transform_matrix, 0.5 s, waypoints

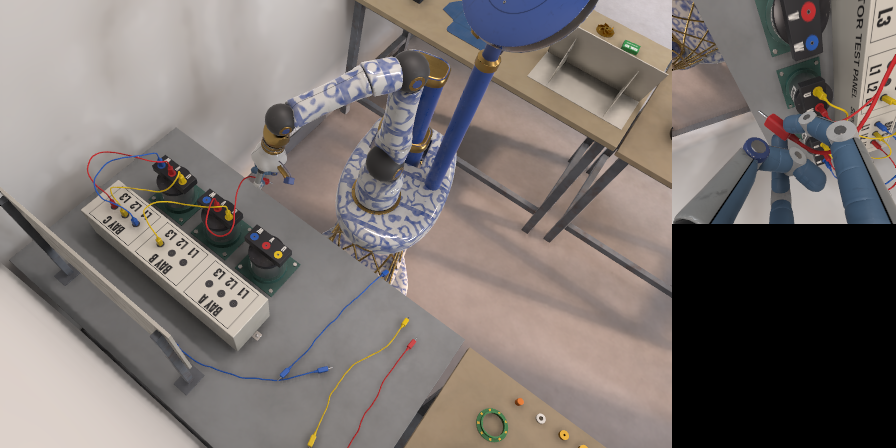R 291 -277 299, 11 -18 -98, 50 -84 21, 19, tips 0 28 100, 12 1 142, -13 2 145. Base. Camera 963 143 1488, -47 -13 -87, -42 91 8
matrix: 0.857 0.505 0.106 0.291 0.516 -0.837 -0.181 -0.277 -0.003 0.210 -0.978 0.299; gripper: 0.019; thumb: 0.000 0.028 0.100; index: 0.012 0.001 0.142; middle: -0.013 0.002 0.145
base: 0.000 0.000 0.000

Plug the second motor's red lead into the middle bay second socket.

matrix: 0.962 0.220 0.160 0.332 0.272 -0.776 -0.569 -0.350 -0.001 0.591 -0.807 0.427; gripper: 0.005; index: -0.002 0.000 0.135; middle: 0.001 0.001 0.139
